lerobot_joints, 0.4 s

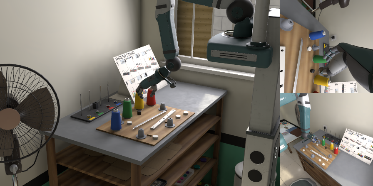R joints -2 69 123 -58 -44, 496 6 162, 29 -40 -87, 81 59 0, 33, tips 15 23 124, 23 70 125, 6 71 125. Torso joints 915. Base. Camera -328 1674 846, 43 -84 -34, -89 -46 0
{"j1.pos": -2.4, "j2.pos": 69.0, "j3.pos": 123.2, "j4.pos": -58.1, "j5.pos": -43.7, "grip.pos": 34, "thumb_x.pos": 15.2, "thumb_y.pos": 22.6, "thumb_z.pos": 124.3, "index_x.pos": 23.5, "index_y.pos": 70.3, "index_z.pos": 125.2, "middle_x.pos": 6.5, "middle_y.pos": 70.6, "middle_z.pos": 125.1, "t1.pos": 914.9, "forward.pos": 0.0, "left.pos": 0.0, "turn_left.pos": 0.0}

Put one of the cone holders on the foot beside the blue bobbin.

{"j1.pos": -1.8, "j2.pos": 70.1, "j3.pos": 124.0, "j4.pos": -60.2, "j5.pos": -38.7, "grip.pos": 34, "thumb_x.pos": 15.4, "thumb_y.pos": 22.7, "thumb_z.pos": 124.3, "index_x.pos": 23.4, "index_y.pos": 70.3, "index_z.pos": 125.2, "middle_x.pos": 6.5, "middle_y.pos": 70.6, "middle_z.pos": 125.1, "t1.pos": 914.9, "forward.pos": 0.1, "left.pos": 0.0, "turn_left.pos": 0.0}
